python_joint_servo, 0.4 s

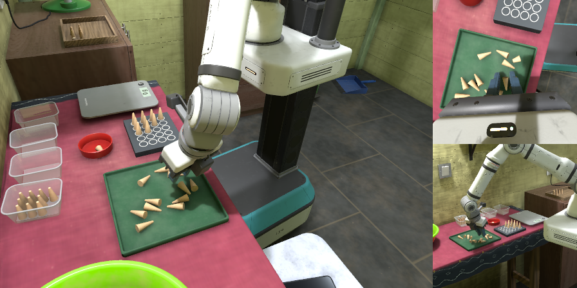R joints -42 54 95 -28 49 -35, 497 291 44, 7 -42 -91, -99 -16 0, 21. Torso joints 486. Base. Camera 715 721 506, -46 -64 -62, -83 56 4
arm.servo_j([-0.740, 0.936, 1.657, -0.492, 0.858, -0.612])
arm.gripper.move(0.021)
torso.move(0.486)
base.move(0.000, 0.000, 0.000)

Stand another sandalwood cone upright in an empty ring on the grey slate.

arm.servo_j([-0.735, 0.955, 1.644, -0.487, 0.856, -0.622])
